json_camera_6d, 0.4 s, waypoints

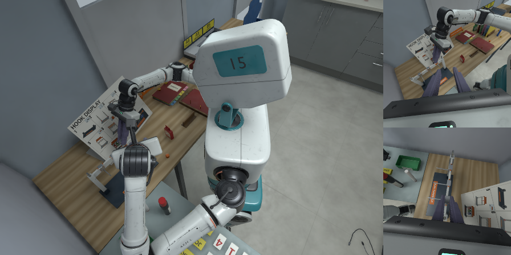R -322 61 952, -25 86 45, -80 -45 40, 14. L -183 56 717, -22 -9 97, 93 -32 19, 38. Base. Camera 1012, -5 -61 -79
{"right": {"position": [-0.322, 0.061, 0.952], "rotation": [-0.541, 0.261, -0.800, -0.802, -0.448, 0.396], "gripper": 0.014}, "left": {"position": [-0.183, 0.056, 0.717], "rotation": [-0.291, -0.944, -0.153, 0.930, -0.317, 0.186], "gripper": 0.038}, "base": [0.000, 0.000, 0.000]}

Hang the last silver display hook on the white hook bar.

{"right": {"position": [-0.321, 0.063, 0.955], "rotation": [-0.545, 0.270, -0.794, -0.802, -0.444, 0.400], "gripper": 0.000}, "left": {"position": [-0.184, 0.057, 0.717], "rotation": [-0.294, -0.943, -0.156, 0.928, -0.321, 0.189], "gripper": 0.038}, "base": [0.000, 0.000, 0.000]}
